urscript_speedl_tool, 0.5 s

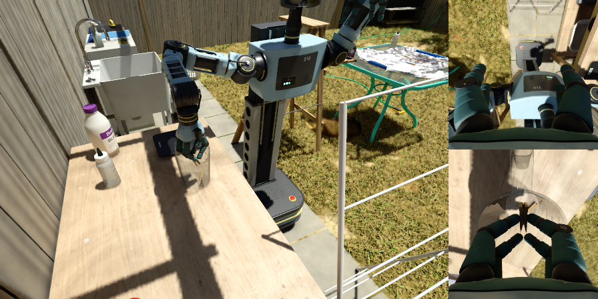R -117 510 613, 0 100 0, 72 -1 69, 9, tips 18 -12 131, 19 13 131, -19 9 129, -19 -8 129. L 459 167 902, 0 100 0, -92 0 -39, 112, tips 19 66 131, 19 -66 131, -19 -66 131, -19 66 131. Camera 1513, -2 62 78, 100 3 0

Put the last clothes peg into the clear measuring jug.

speedl(in_tool([0.000, 0.000, 0.002, 0.00, 0.00, 0.00]), a=5) # right
rq_move(217) # right
set_thumb([0.000, -0.011, 0.001]) # right
set_index([0.000, 0.012, 0.002]) # right
set_middle([0.000, 0.008, 0.001]) # right
set_ring([0.000, -0.010, 0.001]) # right
speedl(in_tool([0.000, 0.000, 0.000, 0.00, 0.00, 0.00]), a=5) # left
rq_move(0) # left
set_thumb([0.000, 0.000, 0.000]) # left
set_index([0.000, 0.000, 0.000]) # left
set_middle([0.000, 0.000, 0.000]) # left
set_ring([0.000, 0.000, 0.000]) # left
